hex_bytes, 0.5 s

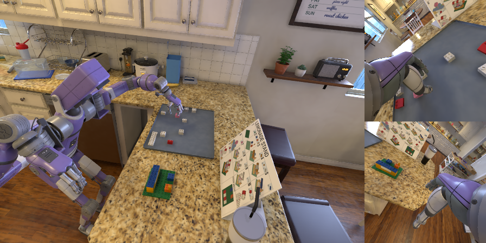R -336 537 383, 0 100 0, 96 0 -28, 96, tips 15 -12 123, 21 106 124, 4 106 125, -13 107 122. L -1 697 1066, 0 100 0, -98 0 18, 39, tips 15 -20 124, 24 -74 126, 6 -74 125, -10 -40 66. Base. Camera 782, 5 58 81, 100 -8 0

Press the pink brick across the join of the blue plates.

800800800800800800000800800800800800800800800800800800800420818830801811828975800800800800800800800800800800800800800800800
